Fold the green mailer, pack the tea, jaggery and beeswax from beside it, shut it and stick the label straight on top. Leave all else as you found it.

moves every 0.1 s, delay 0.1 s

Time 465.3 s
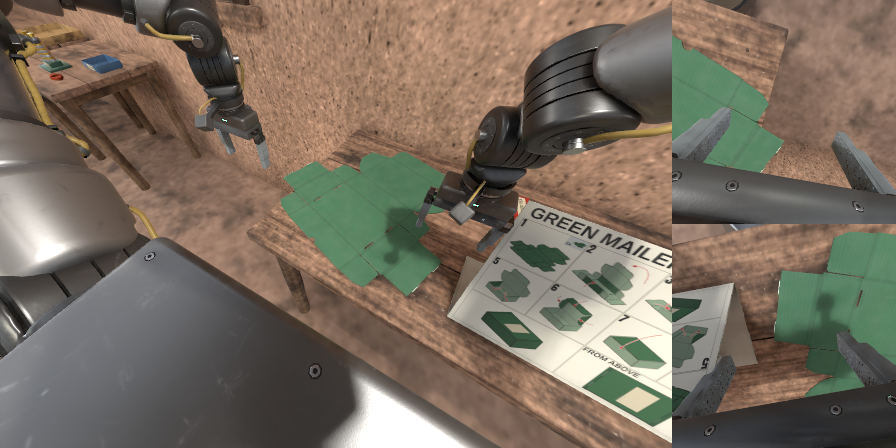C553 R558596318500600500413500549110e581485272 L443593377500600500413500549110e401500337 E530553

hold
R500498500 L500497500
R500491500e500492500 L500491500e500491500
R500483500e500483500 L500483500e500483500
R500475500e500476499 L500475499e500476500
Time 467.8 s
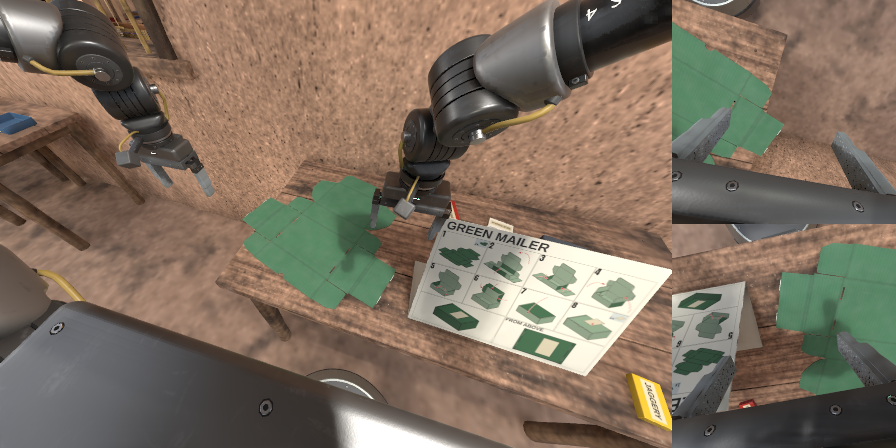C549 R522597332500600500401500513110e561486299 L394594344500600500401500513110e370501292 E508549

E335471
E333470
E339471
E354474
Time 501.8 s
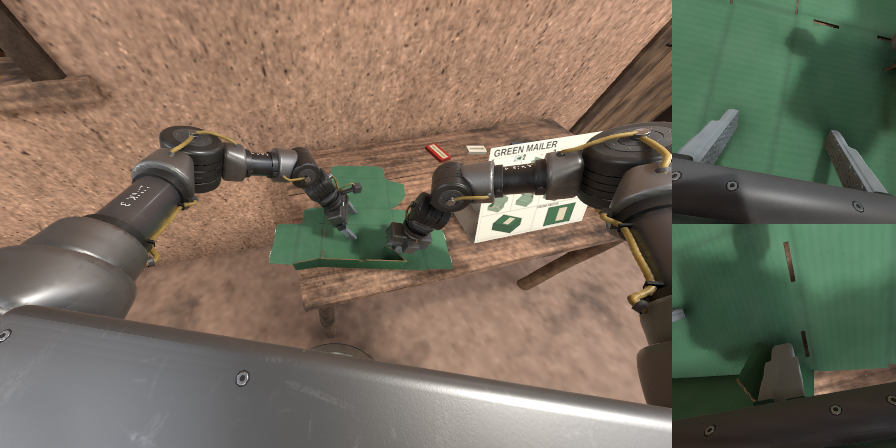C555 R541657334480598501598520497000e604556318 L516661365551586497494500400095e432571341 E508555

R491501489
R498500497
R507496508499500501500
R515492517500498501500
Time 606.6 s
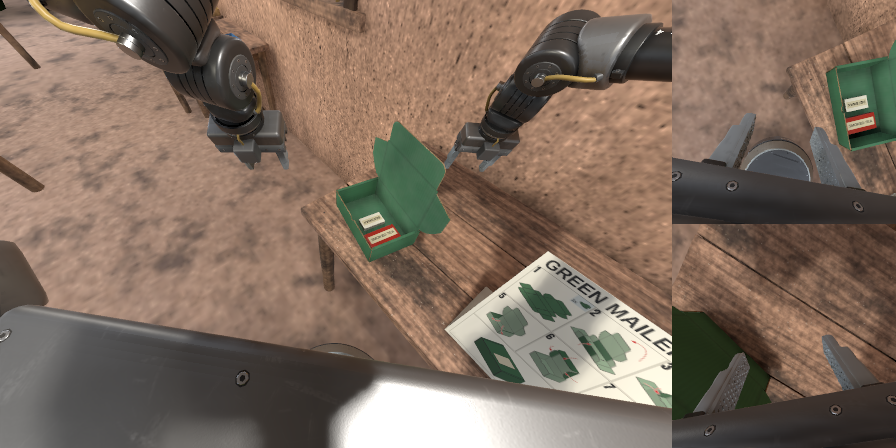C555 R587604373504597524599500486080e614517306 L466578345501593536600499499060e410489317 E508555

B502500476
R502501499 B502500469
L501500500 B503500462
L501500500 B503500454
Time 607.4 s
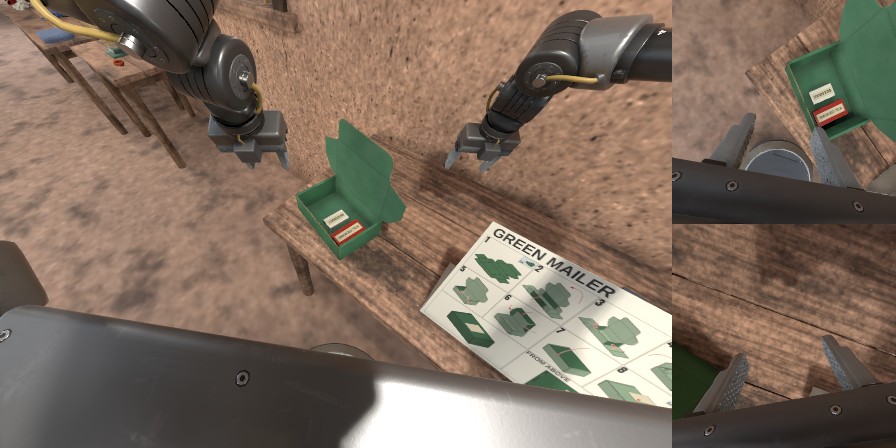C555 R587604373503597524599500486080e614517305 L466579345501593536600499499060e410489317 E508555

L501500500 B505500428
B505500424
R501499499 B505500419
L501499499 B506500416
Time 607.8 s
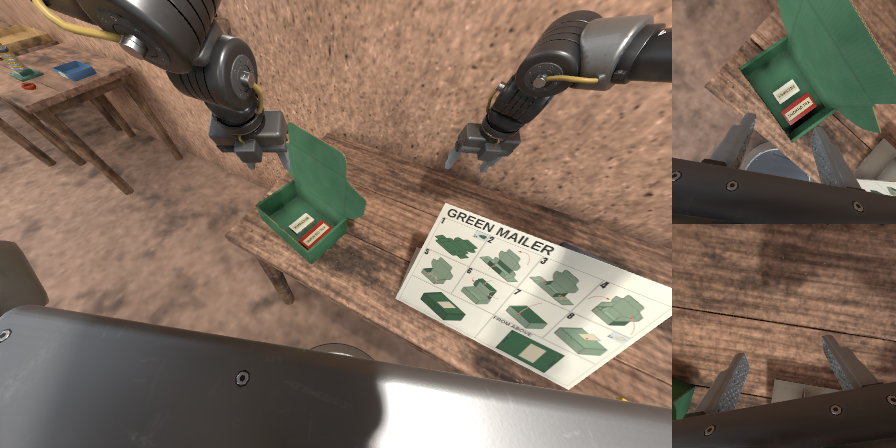C555 R588604373503597524599500486080e614517305 L466579345501593536600499499060e410489317 E508555

B506499414
B506499412
R500500500 B506499411
B506499410
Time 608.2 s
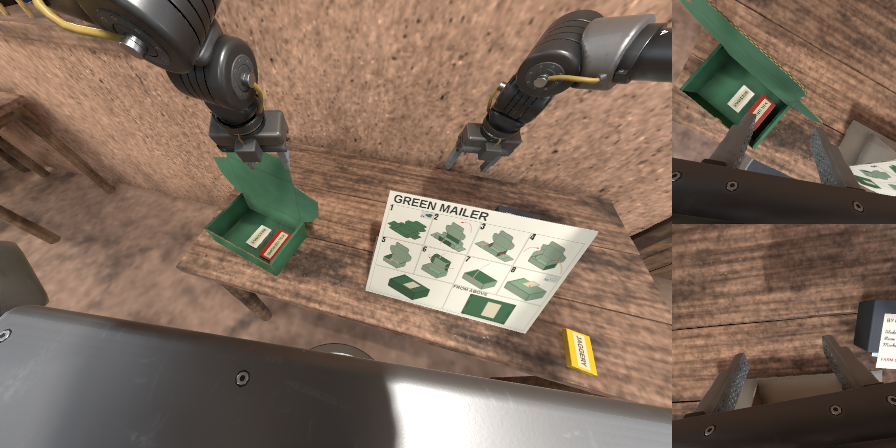C555 R588604373503597524599500486080e612517308 L466579345501593536600499499060e407489313 E508555

B506499411
B506499410
B506499411
B506499414
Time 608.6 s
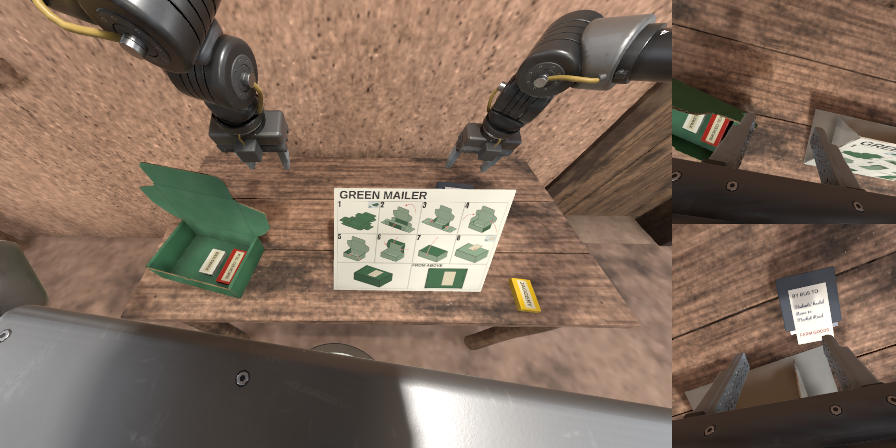C555 R588604373503597524599500486080e614517305 L466579345501593536600499499060e410489317 E508555

B505499416
B505499418
B505499423
B505499426
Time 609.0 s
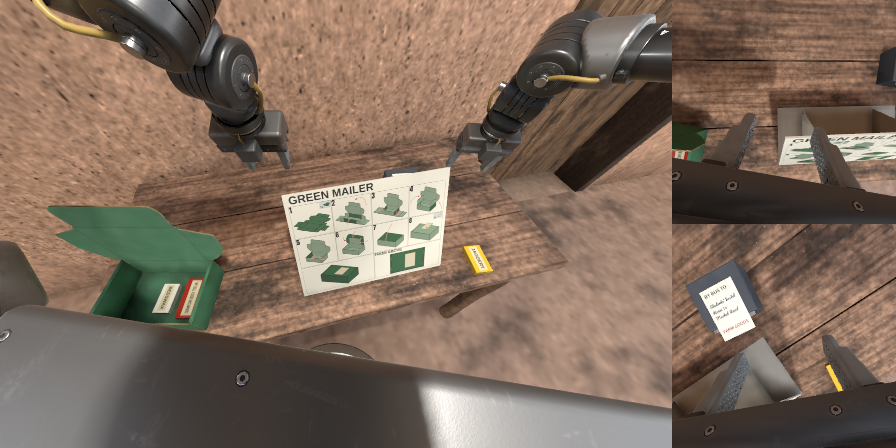C555 R588604373503597524599500486080e614517305 L466578345501593536600499499060e410489317 E508555

B505499430
B504499435
B504499441
R499499500 B503499447
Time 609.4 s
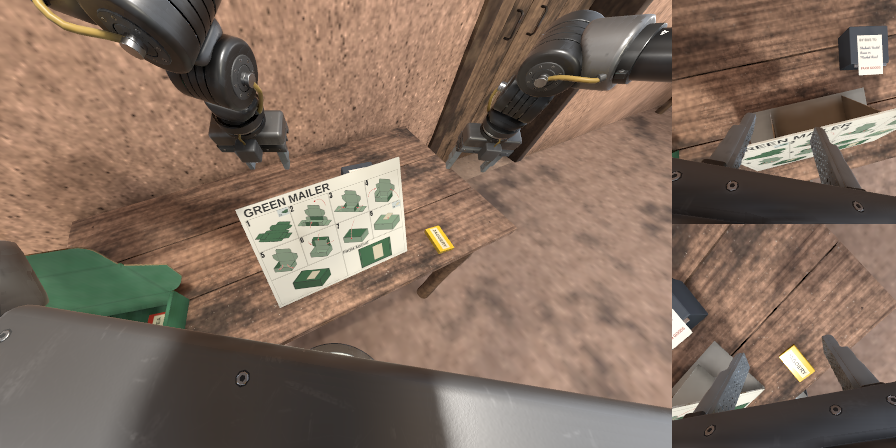C555 R588604373503597524599500486080e614517305 L466579345501593536600499499060e410489317 E508555

B503499452
L499500500 B502499459
R499500500 L498500500 B502499464
R499500500 B502500472
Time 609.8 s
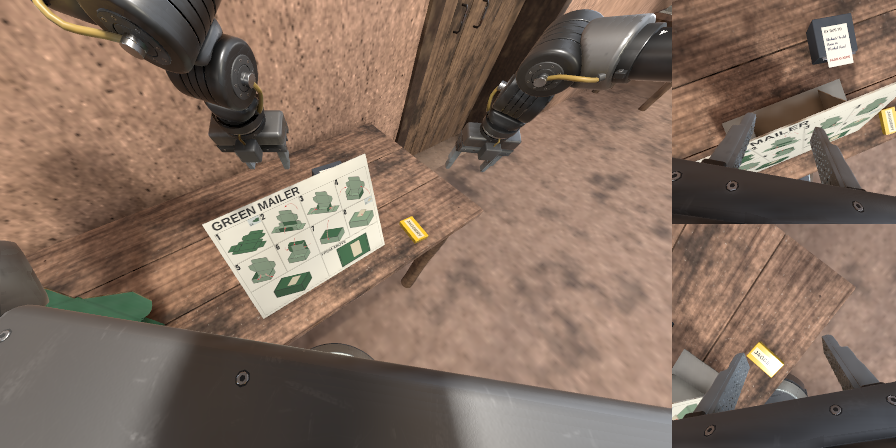C555 R587604373503597524599500486080e614517305 L466579346501593536600499499060e410489317 E508555

B501500479
B501500487
R498500501 L498500499 B500500493
hold
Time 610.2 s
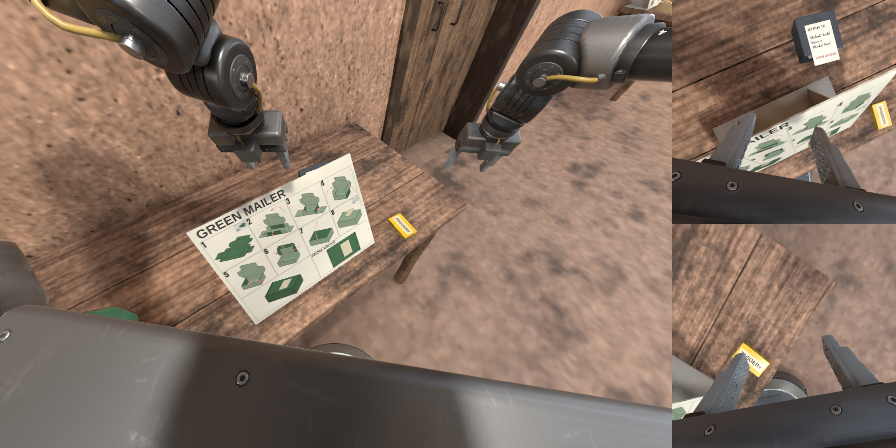C555 R587604373503597524599500486080e614517306 L466579345501593536600499499060e410489317 E508555

hold
hold
hold
R486518495500491500500
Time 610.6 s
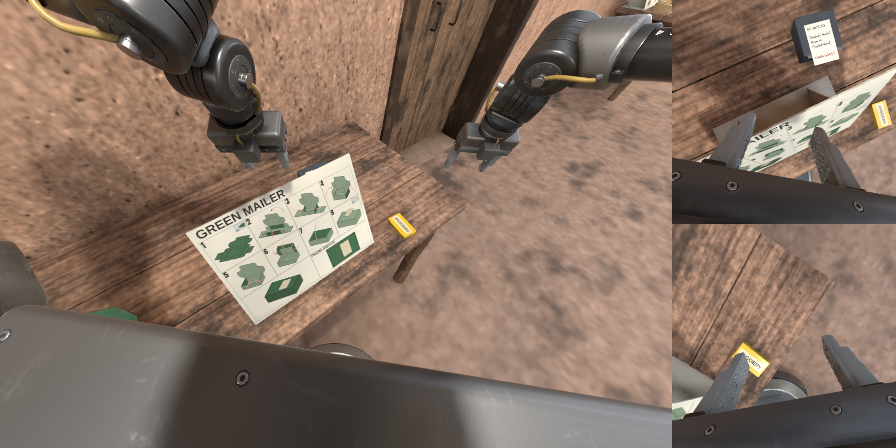C555 R587604373503597524599500486080e614517306 L466579345501593536600499499060e410489317 E508555

R470536490499483500500
R461548487499478500500
R461547489499478500500
R462547488500478500500
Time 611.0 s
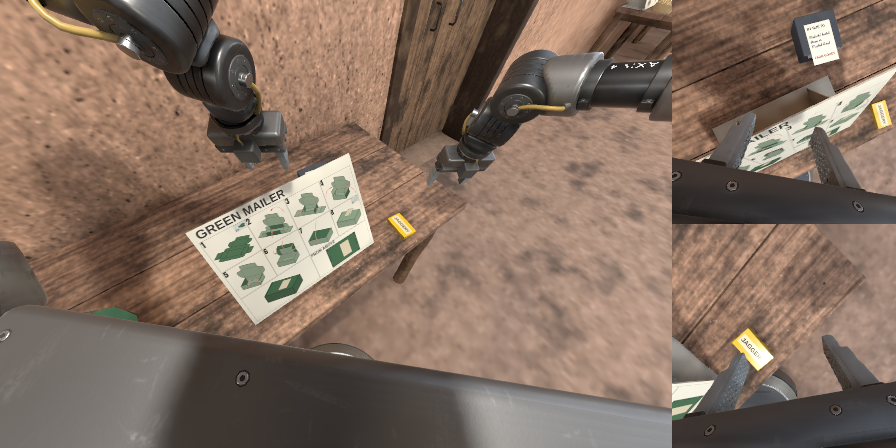C555 R574620369497597523599500512080e611526310 L466579345501593536600499499060e410489317 E508555

R462546487501478501500
R462546487501478501500
R464543488501479501500e487534512
R477528492500487500500e493526507
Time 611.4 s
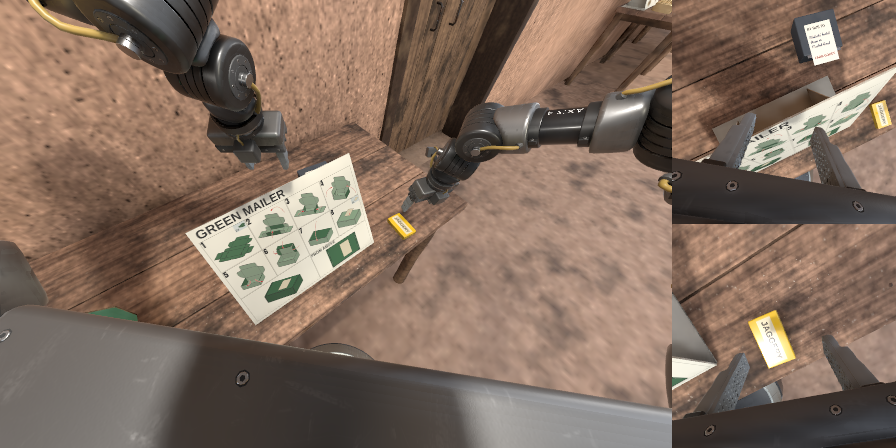C555 R560636365491597522592500538080e607534315 L466578345501593536600499499060e409489317 E508555

Re499513502
hold
hold
R500499500
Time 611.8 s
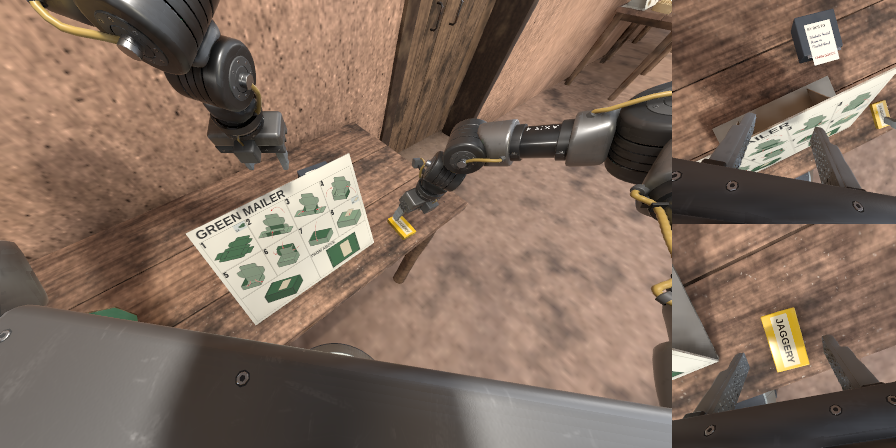C555 R557641363489597521589500545080e605541316 L466579345501593536600499499060e409489317 E508555

R499509500500499500500
R498524501500497500500
R499535500500496500495
R499535500501497500500
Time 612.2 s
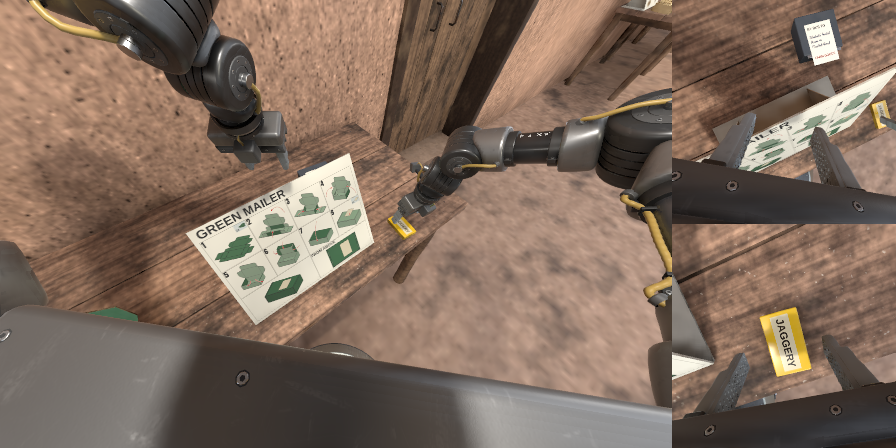C555 R556649363489597521588500548077e604547317 L466579345501593536600499499060e410489317 E508555

R499530500501498501489
R499525500
R500517500
hold
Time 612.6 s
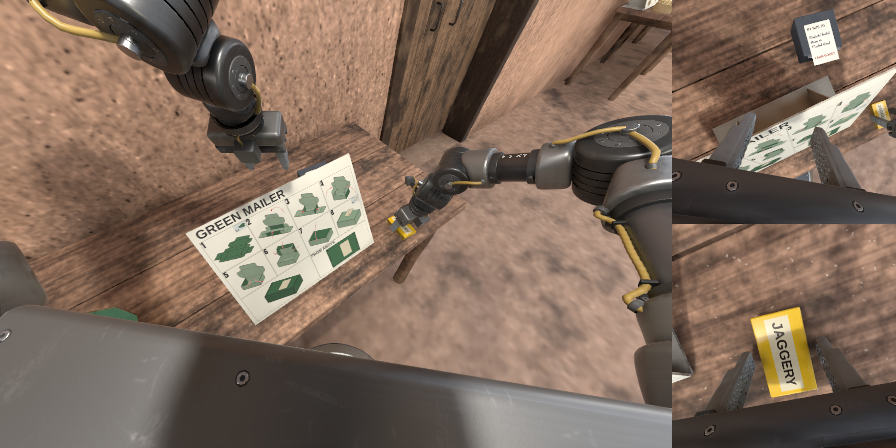C555 R556660363487597521587500550066e603555317 L466579345501593536600499499060e409489317 E508555

hold
R500500500
hold
R500500500500500500497
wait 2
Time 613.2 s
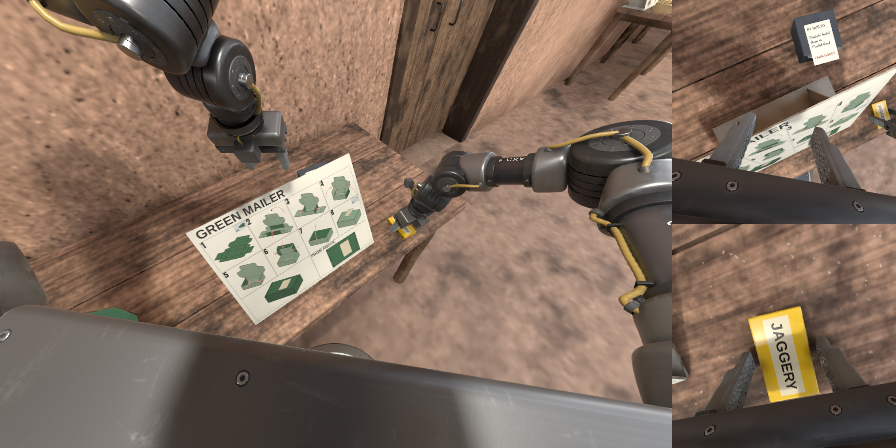C555 R556660363487597521587500550066e603555317 L466579345501593536600499499060e410489317 E508555

R500500499500500500497
hold
R500500500500500500497
hold
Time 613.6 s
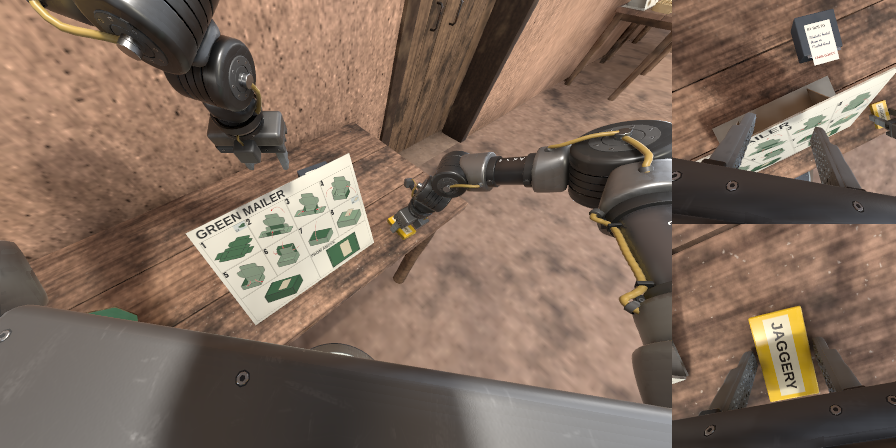C555 R556660363487597521587500550058e603555317 L466579345501593536600499499060e410489317 E508555

R500500500500500500497
hold
R500499500500500500497
hold
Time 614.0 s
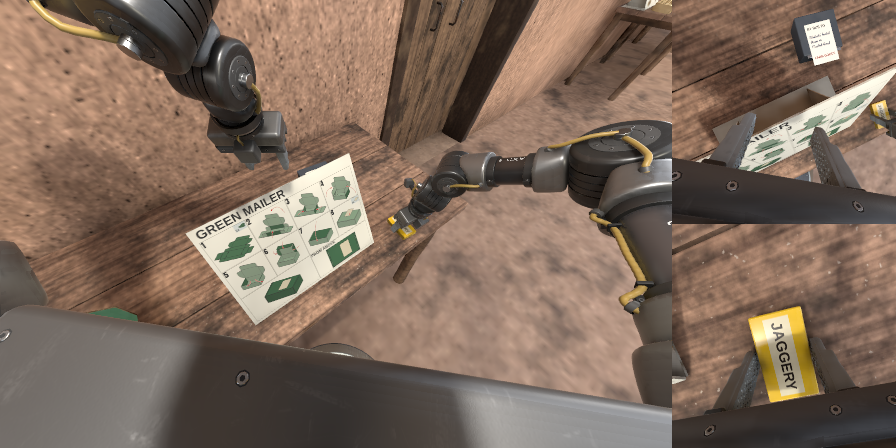C555 R556660363487597521587500550052e603555317 L466579345501593536600499499060e410489317 E508555

R500499500500500500497
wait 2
R500496499
R498478498
R495457495
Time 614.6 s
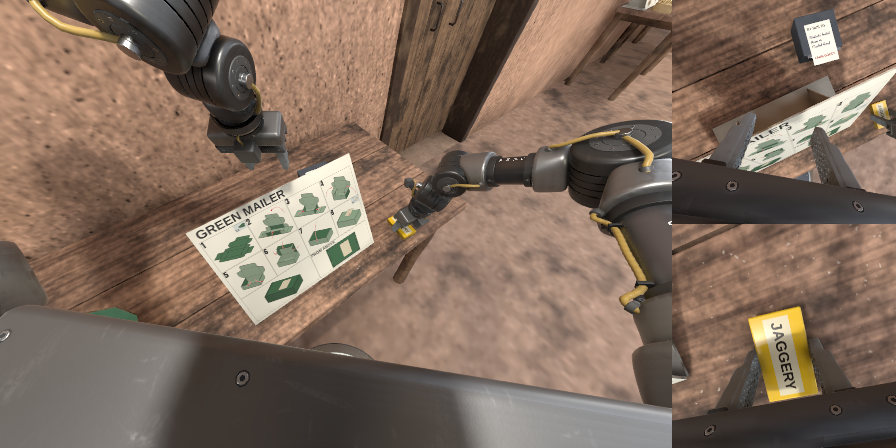C555 R556659363487597521587500550052e604553317 L466579345501593536600499499060e409489317 E508555

R487446487
R479448477
R474451472
R472454471
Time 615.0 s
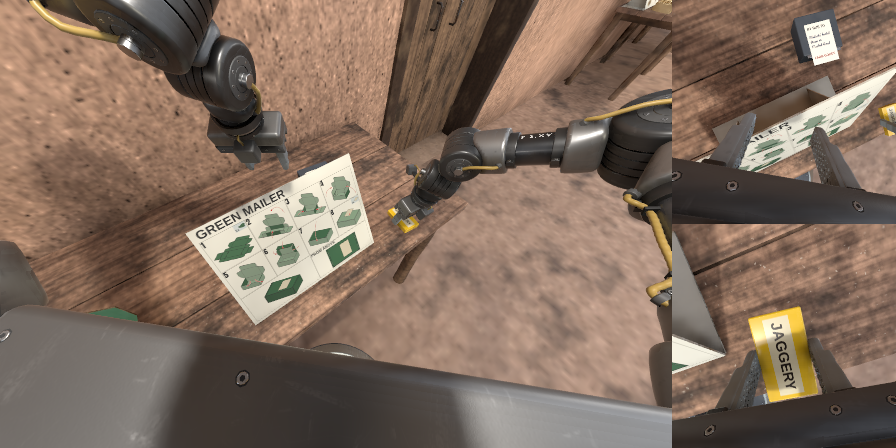C555 R550639357487597522587500550052e605539316 L466579345501593536600499499060e409489317 E508555

R470461469
R467469465
R463477461e471478506
R462483461e467480507
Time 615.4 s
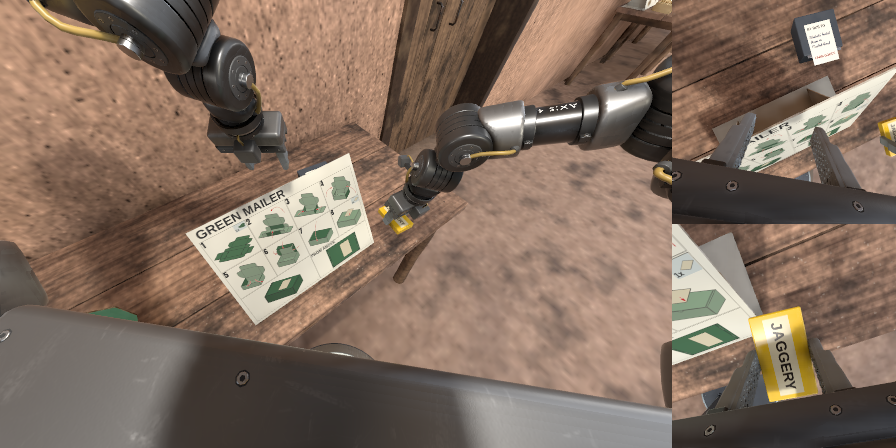C555 R538625344487597522587500549052e598529317 L466579345501593536600499499060e409489317 E508555

R475491474
R490496489
hold
hold
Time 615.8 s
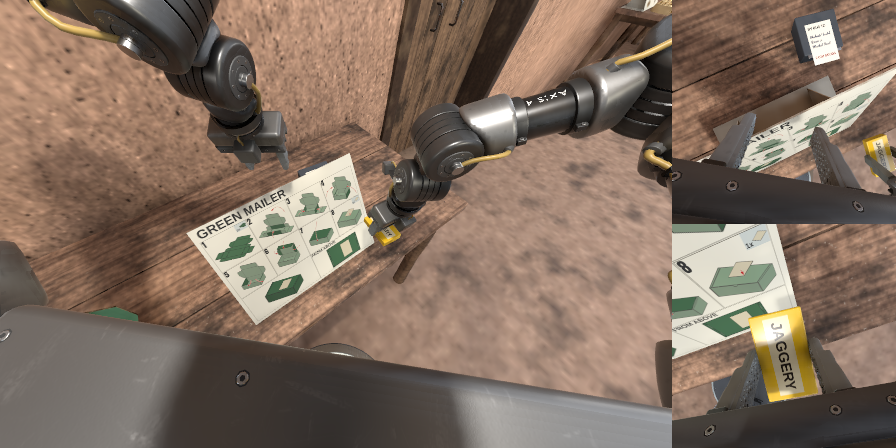C555 R530621335488597522587500549052e593525318 L466579345501593536600499499060e410489317 E508555

hold
B499500498
B494500493
B488500484
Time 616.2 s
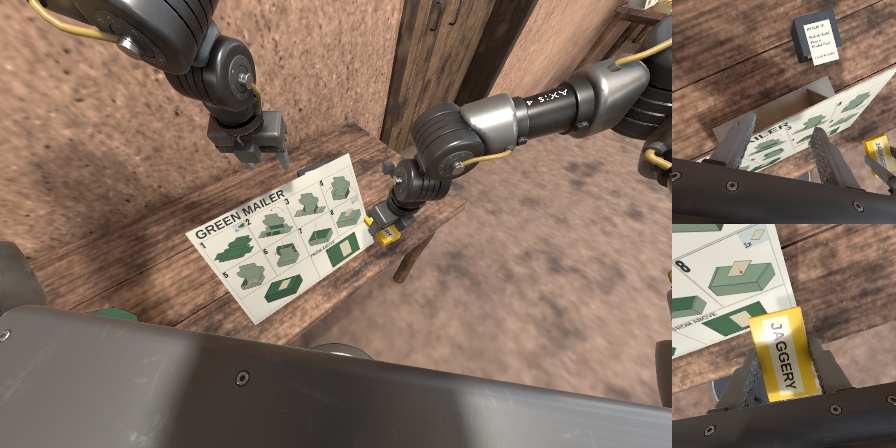C555 R530621335487597521587500550052e593525317 L466579345501593536600499499060e410489316 E508555

B480500474
L502498497 B474501464
B467501456
R501499498 L501499498 B461502448
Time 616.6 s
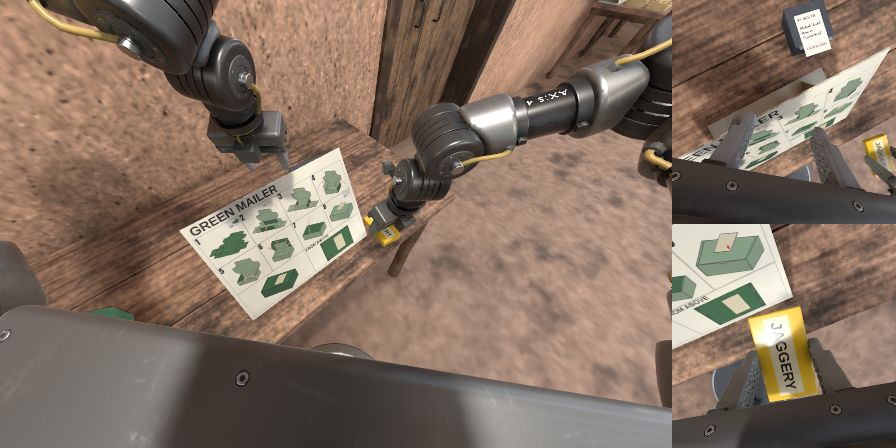C555 R530621335487597521587500550052e594525314 L466579345501593535600499499060e411489316 E508555

B456502443
B451503436
B447504431
B443504426
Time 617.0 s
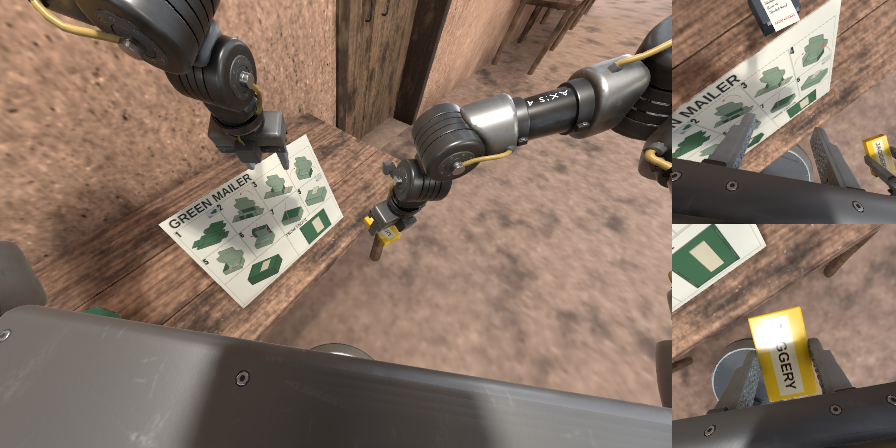C555 R530621335487597521587501550052e595525312 L466579345501594535600499499060e412489316 E508555

L501499499 B439505423
R500499499 B436505419
B434505415
B433506415
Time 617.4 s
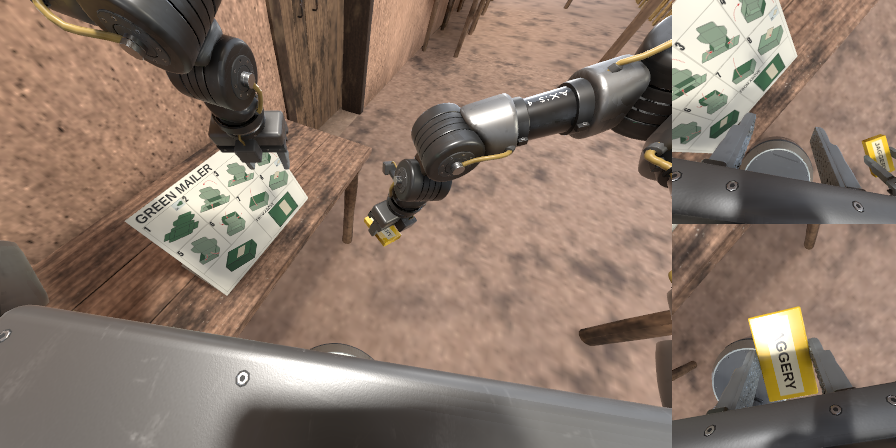C555 R530621335487597521587501550052e595526312 L466579345501594535600499499060e412489316 E508555

B432506414
R499499500500501499500 B433506415
R499499500 B434505417
B434506416
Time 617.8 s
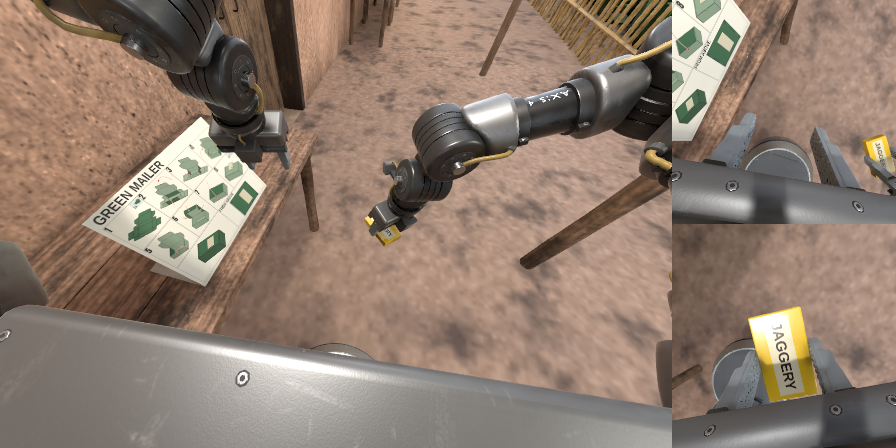C555 R530621335488597521587500549052e594525312 L466579346501593536600500499060e412489316 E508555

B436505420
B440505424
R499500500 B444504429
B447504432
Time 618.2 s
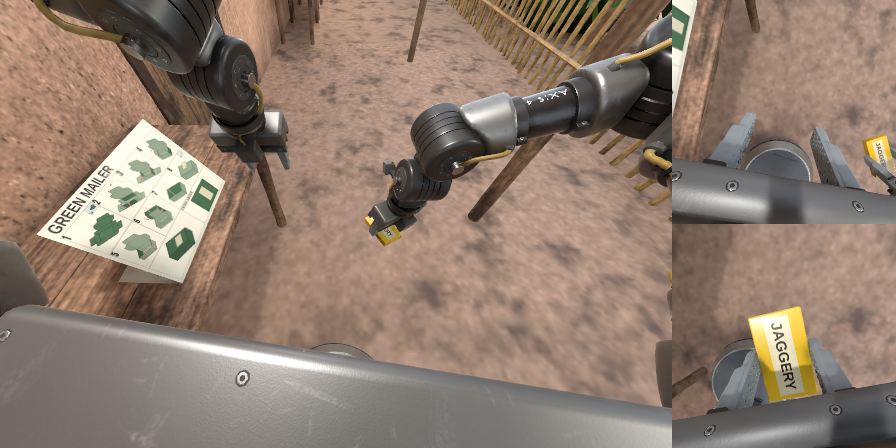C555 R530621335488597521587500549052e594525313 L466578346501593536600499499060e412489317 E508555

B452504440
B456503446
L499500500 B462503454
B469502462
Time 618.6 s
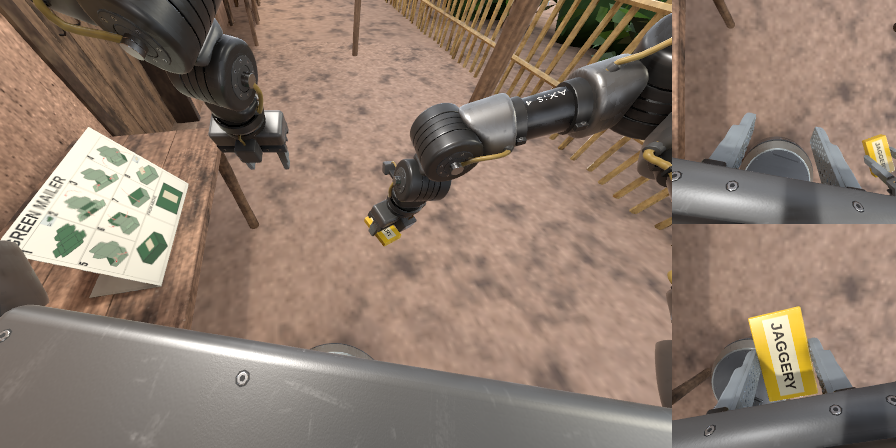C555 R530621335488597521587500549052e593525316 L466578346501593536600499499060e411489317 E508555

R498500501 L498501501 B476502469
B482501480
R499500502500499500500 B489501488
R499500502 L498501501
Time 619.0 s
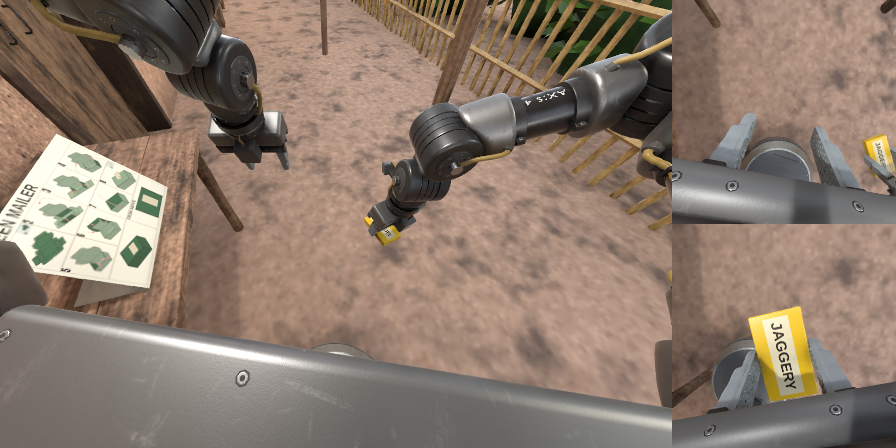C555 R530621335488597521587500549052e592525318 L466579345501593536600499499060e410489317 E508555

R499500501 B499501500
B500501506
L500500501 B500501513
B500501520
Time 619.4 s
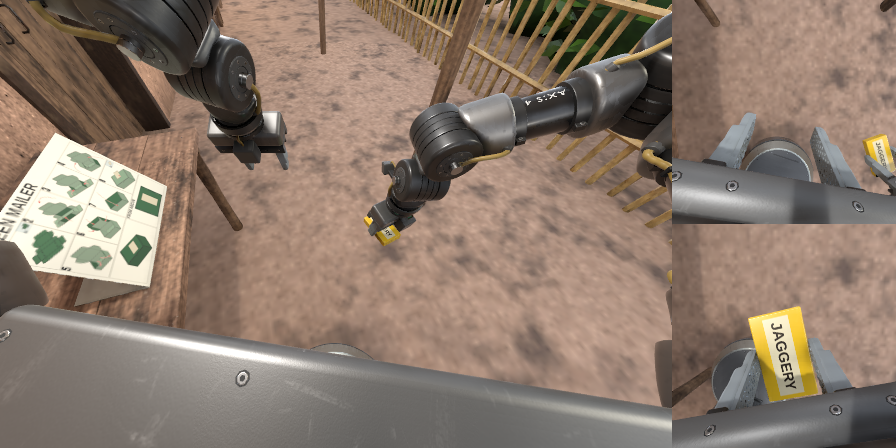C555 R530621335488597521587500550052e591525319 L466579345501593536600499499060e409489316 E508555

B500501527
R499499500 B500501533
L499500500 B500501540
R499500501 B500501545
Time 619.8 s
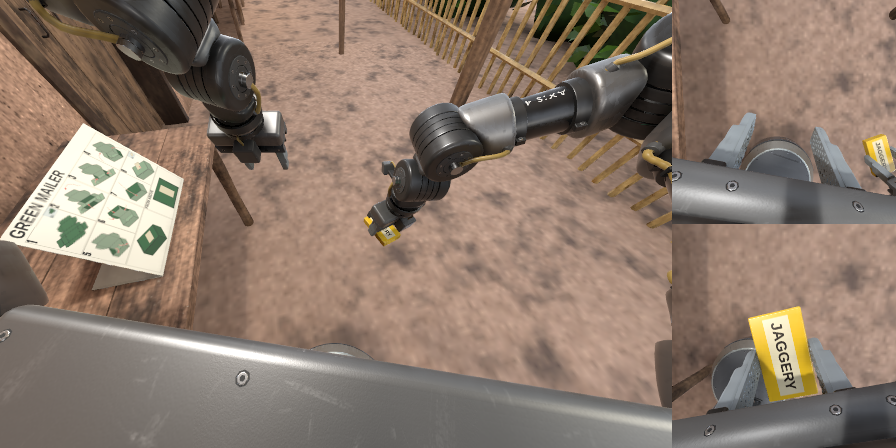C555 R530621335488597521587500550052e590525320 L466579345501593536600499499060e408489316 E508555

L499500499 B500501552
B500501557
R499499499 B499501561
B499501565
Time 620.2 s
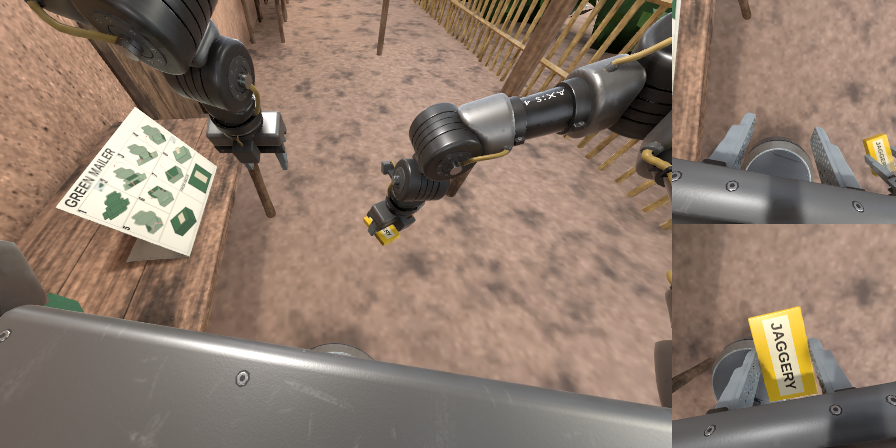C555 R529621336488597521587500550052e589525321 L465579345501593536600499499060e407489315 E508555

B499501570
B500501575
R499500500 L499500500 B500501578
B499501581
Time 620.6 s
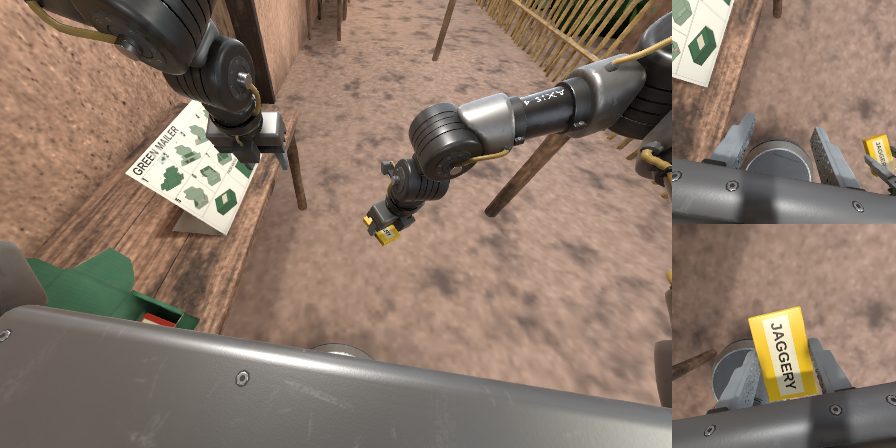C555 R529621335488597521587500550052e589525321 L465579345501593536600499499060e406489314 E508555

B499501582
R500499499 L500499498 B499501586
B499501588
B499501590
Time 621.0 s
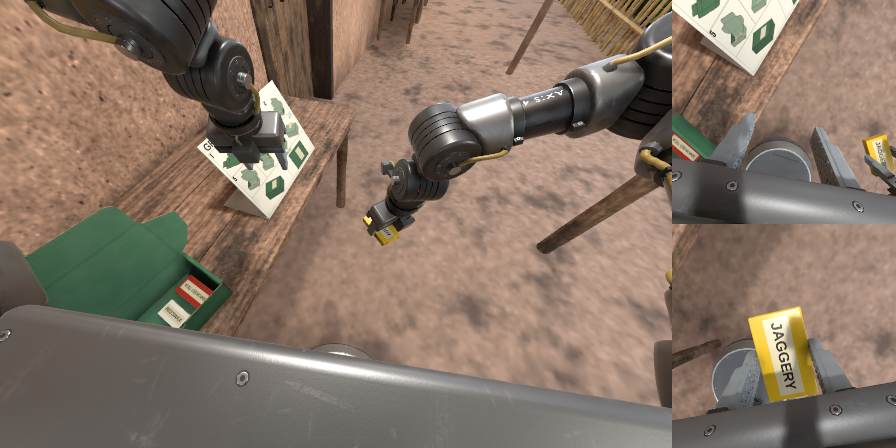C555 R529621336488597521587500550052e588526321 L465579345501593536600499499060e406489314 E508555

B499501591
L499500500 B499502591
B499502590
R500499499 B499502591
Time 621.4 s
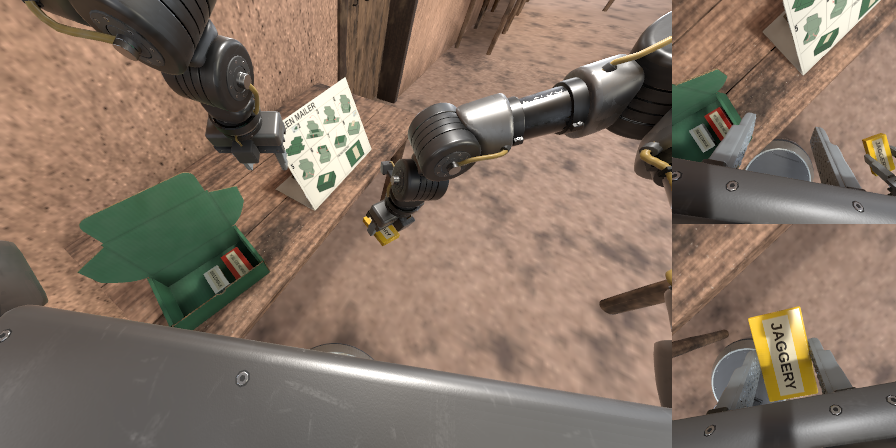C555 R529621335488597521587500550052e592526318 L465579345501593536600499499060e409489316 E508555

B499502588
B499502588
B499502586
B499502584
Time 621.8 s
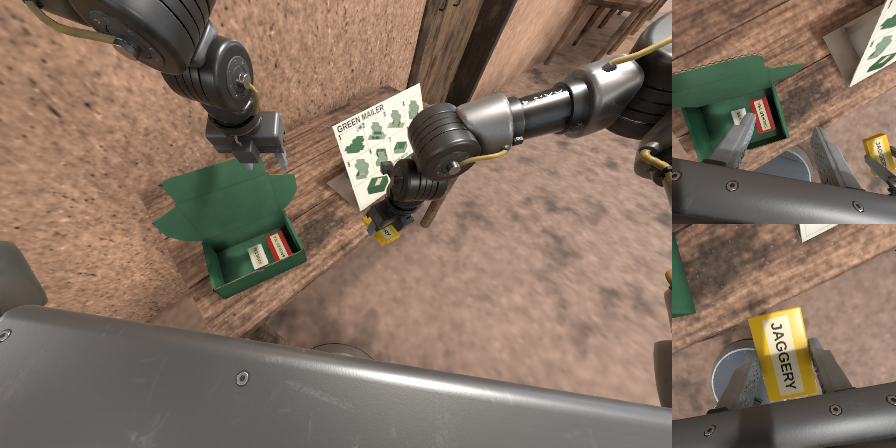C555 R529621335488597521587500550052e588525321 L465579345501593536600499499060e406490314 E508555

B499502581
L501499499 B499502578
B499502573
B499502569
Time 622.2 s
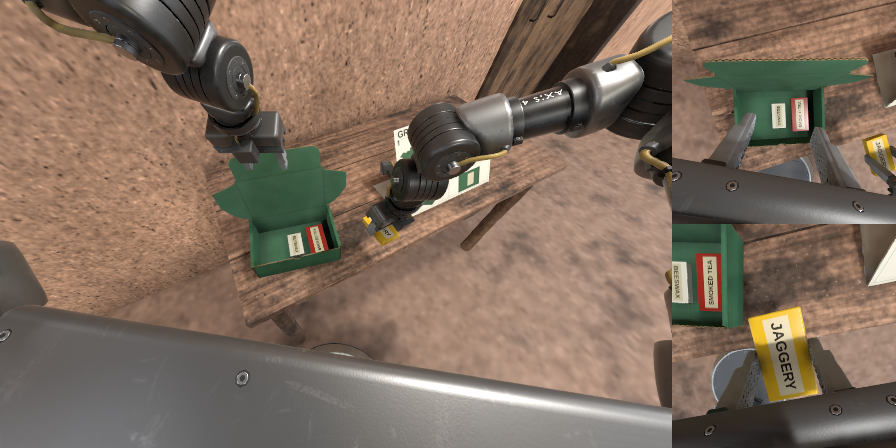C555 R529621336488597521587500550052e591525319 L465579345501593536600499499060e409490317 E508555

B498502564
R501499499 B498502559
B498503556
B498503551
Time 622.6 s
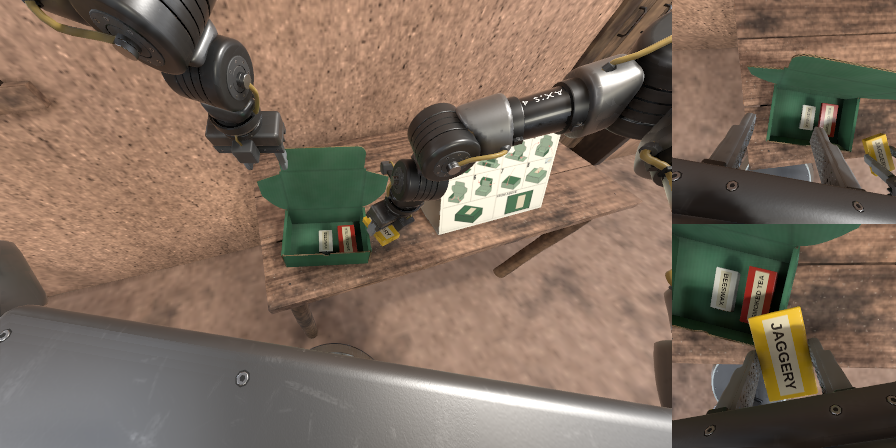C555 R529621335488597521587500550052e591525318 L465579345501593536600499499060e409489317 E508555

L501500500 B498503545
R501500500 B498503540
B498503533
B498503527
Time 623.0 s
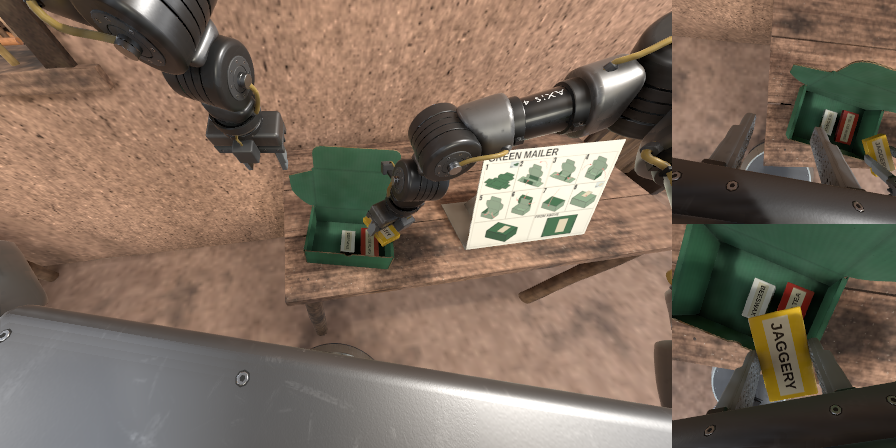C555 R529621335488597521587500550052e591525319 L466579345501593536600499499060e408489316 E508555

B498503521
L501500500 B499503514
R501499500 B499503508
hold
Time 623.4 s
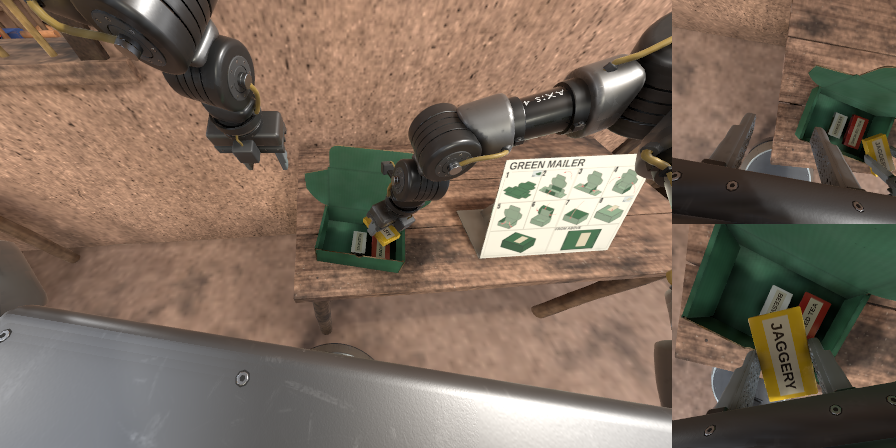C555 R529621335488597521587500550052e592525319 L466579345501593536600499499060e409490317 E508555

R502500500
R501500499
hold
hold
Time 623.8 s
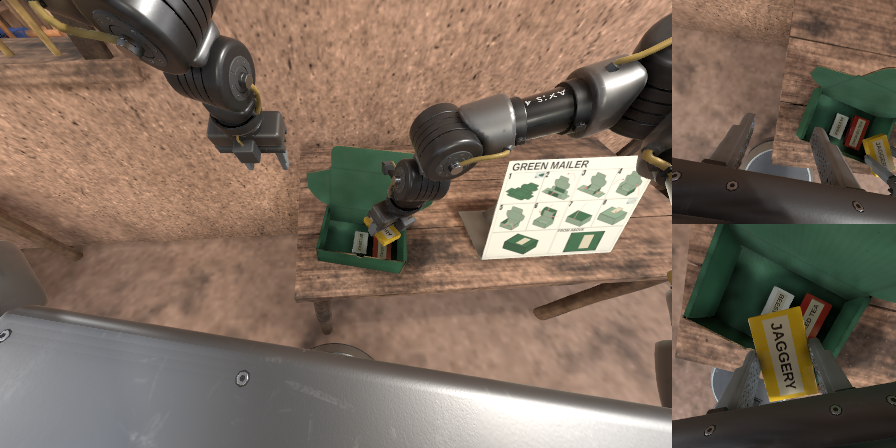C555 R530621335488597521587500550052e592526319 L466579345501593536600499499060e409489317 E508555

hold
hold
hold
R483509509500513500500 L490518501498503500500 B500500500
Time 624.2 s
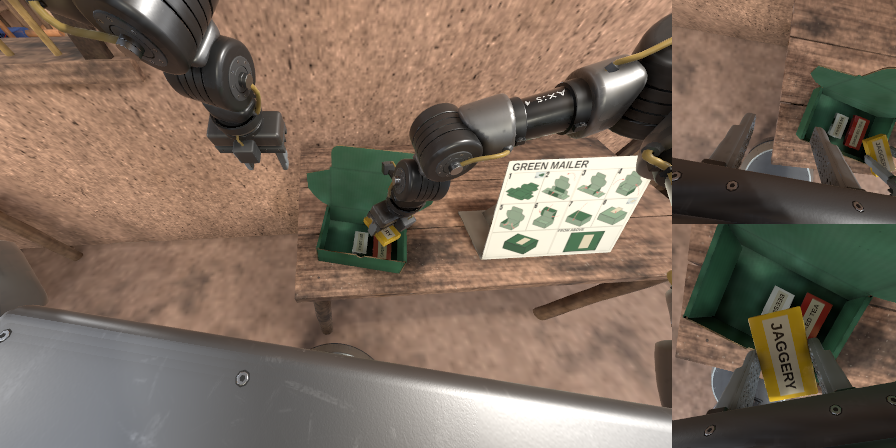C555 R530621335488597521587500550052e592526318 L466579345501593536600499499060e409489317 E508555

R466518518499526500500 L479536503495506501500
R453524524499533500500 L470548506493508501500
R452524526499533499500 L469548507493508500500
R455523524500533500500 L472546505494508500500e472536508
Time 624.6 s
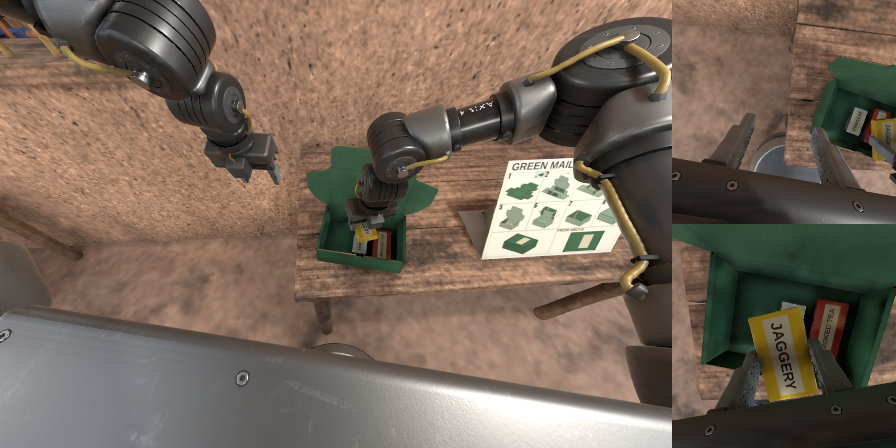C555 R515630343497597523599500513052e571533323 L457595347503596528599500490060e400503322 E508555

R461521520501532500500 L477541502494508501500
R476513512502521500500 L486525501
R489506505 L494511501
hold
